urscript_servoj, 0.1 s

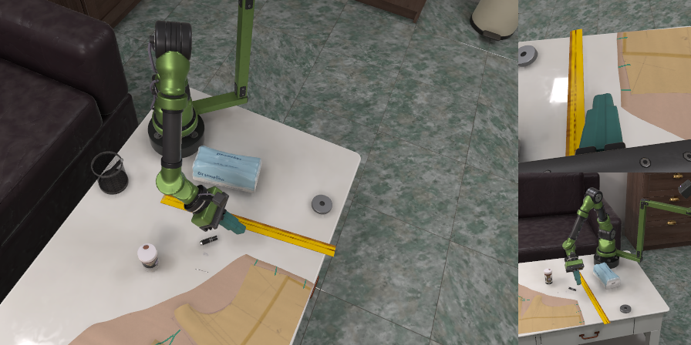R joints 0 22 -16 131 -74 -59 -128, 398 53 95, 47 61 -64, 80 -60 1, 0. Camera 818 -145 1091, -47 26 -84, 36 93 8
servoj([0.0082, 0.3782, -0.2788, 2.2927, -1.2963, -1.0315, -2.2376])
rq_move(255)

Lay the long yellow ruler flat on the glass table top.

servoj([-0.0089, 0.3713, -0.2669, 2.3378, -1.2473, -1.0094, -2.2919])
rq_move(146)
